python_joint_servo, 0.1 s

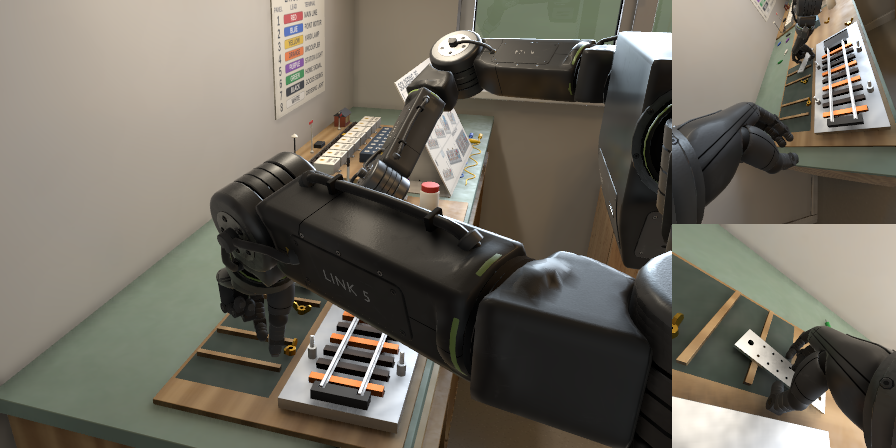R joints 91 30 -124 104 39 -62 115, 537 -109 13, 2 8 -100, 97 -25 0, 22, tips 13 15 91, 14 63 92, 6 36 62, -8 34 55, -18 33 50. L joints 84 82 -85 113 106 -56 -29, 453 302 173, 0 0 -100, -58 82 1, 16, tips 13 -25 105, 20 -53 105, 5 -53 105, -9 -34 55, -18 -33 50. Torso joints 750. Base. Camera 248 750 514, 27 -87 -41, -96 -30 0
right.servo_j([1.591, 0.518, -2.164, 1.816, 0.678, -1.077, 2.008])
right.gripper.move(0.022)
right.move_thumb(0.013, 0.015, 0.091)
right.move_index(0.014, 0.063, 0.092)
right.move_middle(0.006, 0.036, 0.062)
right.move_ring(-0.008, 0.034, 0.055)
right.move_little(-0.018, 0.033, 0.050)
left.servo_j([1.460, 1.435, -1.480, 1.973, 1.845, -0.981, -0.512])
left.gripper.move(0.016)
left.move_thumb(0.013, -0.025, 0.105)
left.move_index(0.020, -0.053, 0.105)
left.move_middle(0.005, -0.053, 0.105)
left.move_ring(-0.009, -0.034, 0.055)
left.move_little(-0.018, -0.033, 0.050)
torso.move(0.750)
base.move(0.000, 0.000, 0.000)

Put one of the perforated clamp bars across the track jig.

right.servo_j([1.590, 0.517, -2.164, 1.814, 0.677, -1.076, 2.008])
right.gripper.move(0.019)
right.move_thumb(0.013, 0.019, 0.091)
right.move_index(0.014, 0.060, 0.092)
left.move_index(0.020, -0.053, 0.106)
left.move_middle(0.005, -0.054, 0.106)
left.move_ring(-0.009, -0.034, 0.054)
